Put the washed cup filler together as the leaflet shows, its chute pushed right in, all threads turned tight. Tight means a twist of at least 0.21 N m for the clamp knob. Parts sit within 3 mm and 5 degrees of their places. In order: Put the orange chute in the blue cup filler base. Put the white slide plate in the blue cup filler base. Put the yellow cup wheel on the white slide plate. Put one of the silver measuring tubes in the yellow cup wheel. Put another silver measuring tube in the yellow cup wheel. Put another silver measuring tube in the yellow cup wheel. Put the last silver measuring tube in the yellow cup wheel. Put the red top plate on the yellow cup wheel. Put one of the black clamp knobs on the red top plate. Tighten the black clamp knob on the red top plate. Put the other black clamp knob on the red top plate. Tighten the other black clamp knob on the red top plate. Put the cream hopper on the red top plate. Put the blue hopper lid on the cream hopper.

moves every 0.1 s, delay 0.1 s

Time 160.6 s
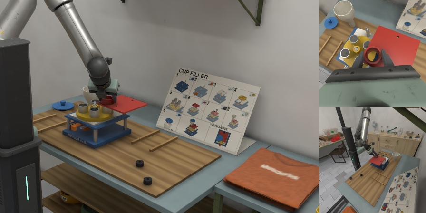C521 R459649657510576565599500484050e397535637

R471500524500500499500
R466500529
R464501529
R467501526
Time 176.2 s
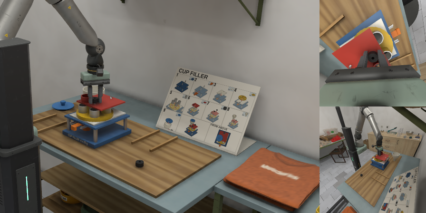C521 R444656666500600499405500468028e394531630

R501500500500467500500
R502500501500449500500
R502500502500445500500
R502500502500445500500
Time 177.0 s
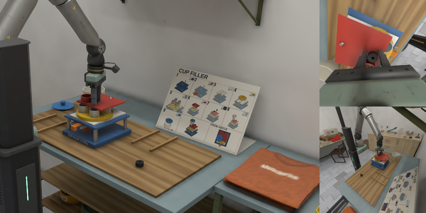C521 R445656667500600499488499401036e400531624

R500500500500494500464
R500500499500522500500
R499500498500544500500
R499500498500553500500
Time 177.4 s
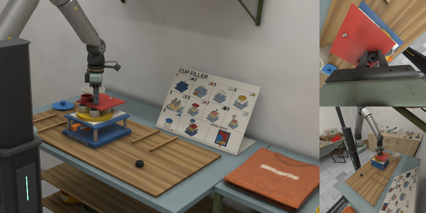C521 R445656667501600499500499400029e401531624

R498500498500554500500
R498500498500554500500
R498500498500554500500
R498500499500554500500
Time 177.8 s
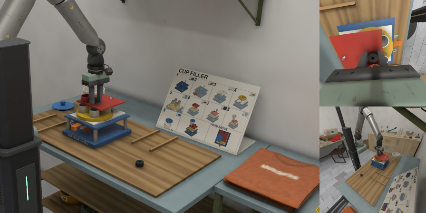C521 R444656666500600499426499433029e396531628

R498500500500546500510
R500500500500508500507
R501500500500467500500
R502500501500448500500
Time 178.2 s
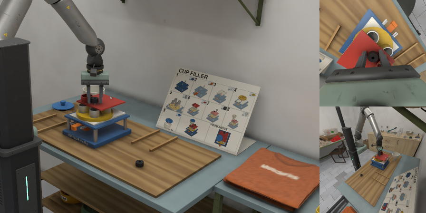C521 R444656666500600499402499479036e393531631

R502500502500445500500
R502500502500446500500
R502500502501446500500
R501500502501446500500
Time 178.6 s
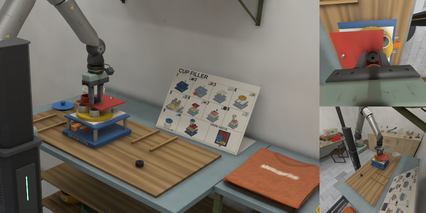C521 R444656666500600499448499415036e398531627

R501500502500450500500
R500500502500469500500
R500500501500494500464
R499500499500522500500
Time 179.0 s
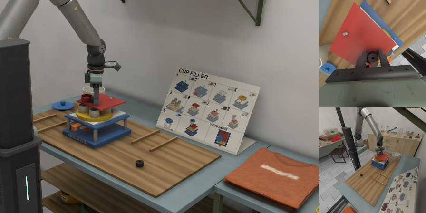C521 R445656667500600500514500401036e402531623

R499500498500544500500
R499500497500553500500
R498500498500554500500
R498500498500554500500
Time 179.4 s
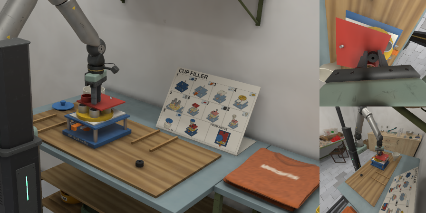C521 R445656666500600500460500408029e399531626

R498500499500554500500
R497500499500554500500
R498500500500550500500
R499500500500531500500
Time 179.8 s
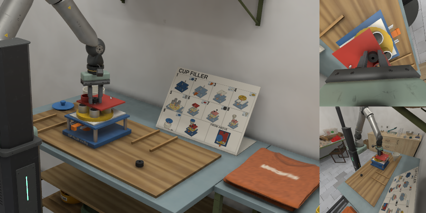C521 R444656666500600500405500468029e394531631

hold
R500500500500501500500
hold
R500500500500496500510
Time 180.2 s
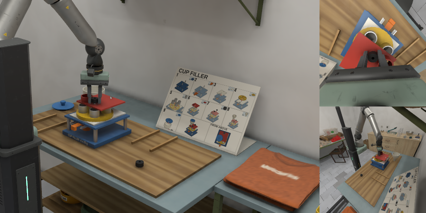C521 R443656665500600500400500495029e392531632

R501500501500477500507
R502500501500456500500
R503500501500447500500
R503500501500446500500
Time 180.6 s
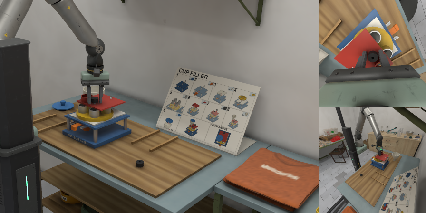C521 R444656666500600499408499461036e394531630

R502500502500446500500
R501500502500446500500
R500500503500446500500
R500500503501450500500
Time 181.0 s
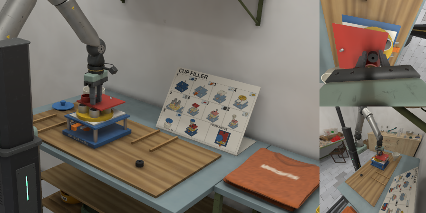C521 R445656667500600499468499405036e399531626

R500500501501469500500
R500500500500494500464
R500500499500522500500
R500500498500544500500
